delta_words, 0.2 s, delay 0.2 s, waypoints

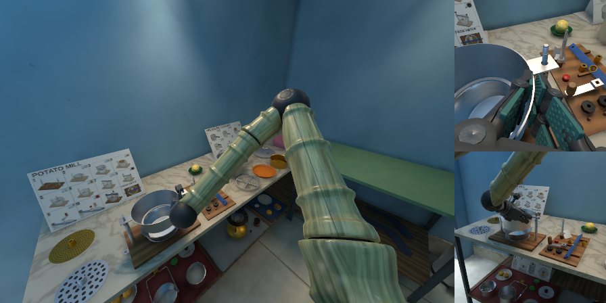R -218 515 523, -34 53 78, 93 29 22, 6. Camera 673, 0 45 90, 100 0 0

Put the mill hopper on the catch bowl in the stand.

R right 1 down 9 near 1 tipaway 0 close 6
